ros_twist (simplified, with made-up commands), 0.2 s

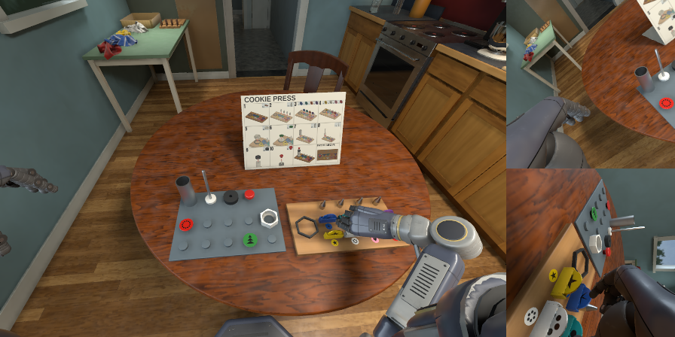R 384 -325 835, 61 -10 -79, 16 99 0, 37, tips 15 11 124, 15 82 126, 6 43 74, -10 40 66, -22 39 59. L 322 370 1082, 0 0 -100, -100 0 0, 96, tips 15 12 123, 21 -106 124, 4 -106 125, -13 -107 122, -28 -104 102. Base. Camera 111 -5 1391, 68 -6 -73, -8 -100 0

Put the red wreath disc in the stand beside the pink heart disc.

right_twist: {linear: {x: 0.030, y: 0.239, z: 0.009}, angular: {x: 0.24, y: 0.84, z: -0.49}}
right_gripper: {position: 0.037}
right_thumb: {thumb_x: 0.000, thumb_y: 0.000, thumb_z: 0.000}
right_index: {index_x: 0.000, index_y: 0.000, index_z: 0.000}
right_middle: {middle_x: 0.000, middle_y: 0.000, middle_z: 0.000}
right_ring: {ring_x: 0.000, ring_y: 0.000, ring_z: 0.000}
right_little: {little_x: 0.000, little_y: 0.000, little_z: 0.000}
left_twist: {linear: {x: 0.000, y: 0.000, z: 0.000}, angular: {x: 0.00, y: 0.00, z: 0.00}}
left_gripper: {position: 0.096}
left_thumb: {thumb_x: 0.000, thumb_y: 0.000, thumb_z: 0.000}
left_index: {index_x: 0.000, index_y: 0.000, index_z: 0.000}
left_middle: {middle_x: 0.000, middle_y: 0.000, middle_z: 0.000}
left_ring: {ring_x: 0.000, ring_y: 0.000, ring_z: 0.000}
left_little: {little_x: 0.000, little_y: 0.000, little_z: 0.000}
cmd_vel: {linear: {x: 0.000, y: 0.000}, angular: {z: 0.00}}
